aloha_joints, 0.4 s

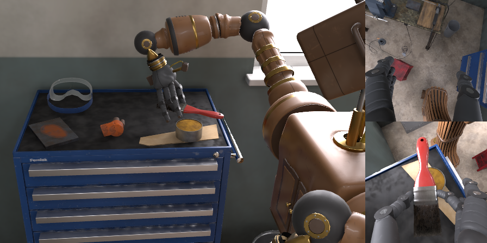R joints -12 125 92 -43 105 115, 370 -502 103, -47 19 -86, 38 93 -1, 45, tips 0 -34 145, 23 81 144, 0 29 146, -23 78 145. L joints 29 116 135 106 -72 145, 414 369 166, 51 4 -86, 19 -98 7, 126, tips 0 76 145, 23 -74 147, 0 -74 147, -23 -74 147. Torso joints 618. Camera 550 768 744, -13 -87 -48, -99 12 5
[0.513, 2.031, 2.364, 1.859, -1.261, 2.524, 1.00, 0.000, 0.076, 0.145, 0.023, -0.074, 0.147, 0.000, -0.074, 0.147, -0.023, -0.074, 0.147, -0.205, 2.178, 1.611, -0.759, 1.832, 2.000, 0.36, 0.000, -0.034, 0.145, 0.023, 0.081, 0.144, 0.000, 0.029, 0.146, -0.023, 0.078, 0.145, 0.618]

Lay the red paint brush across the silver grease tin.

[0.516, 2.021, 2.364, 1.853, -1.269, 2.525, 1.00, 0.000, 0.076, 0.145, 0.023, -0.074, 0.147, 0.000, -0.074, 0.147, -0.023, -0.074, 0.147, -0.176, 2.082, 1.671, -0.775, 1.794, 2.183, 0.24, 0.000, -0.015, 0.140, 0.023, 0.081, 0.144, 0.000, 0.003, 0.138, -0.023, 0.078, 0.145, 0.618]
